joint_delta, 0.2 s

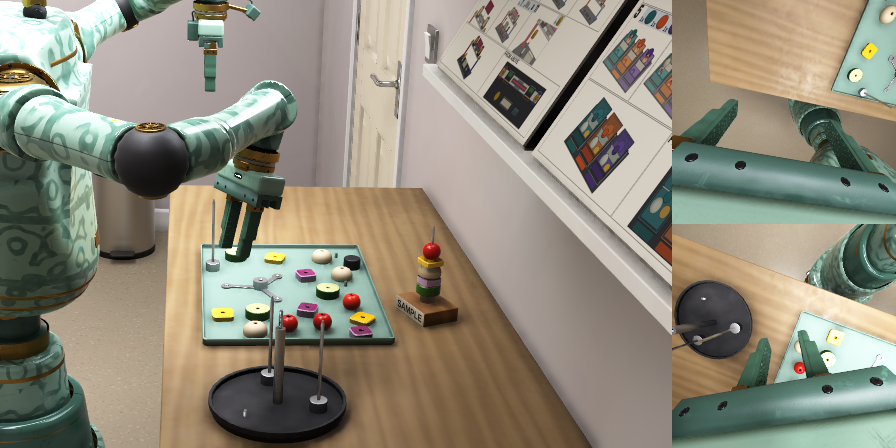R joints 97 55 -89 117 -129 130 164, 379 -265 181, -20 -13 -97, -54 84 0, 35. L joints 109 75 -76 124 164 -142 108, 348 342 302, 0 0 -100, 0 -100 0, 110. Torso joints 353. Base. Camera 312 -1795 771, 13 93 -34, 99 -12 5

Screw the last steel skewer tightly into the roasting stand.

R486421520523500481519497 L500500500500499501499500 B500500500
